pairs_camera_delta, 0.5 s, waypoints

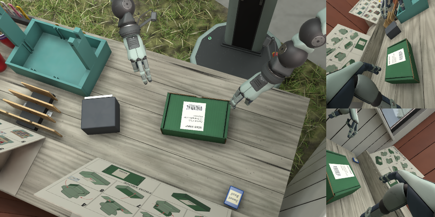R -56 -119 1039, 20 70 68, 17 66 -73, 81, tips 12 -10 103, 20 86 105, 5 89 105, -8 34 55. L 250 -37 985, 10 36 93, 87 -48 10, 81, tips 13 11 103, 20 -89 104, 6 -90 106, -8 -34 55. Base. Camera 1111, -10 -36 -93

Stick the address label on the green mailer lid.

done
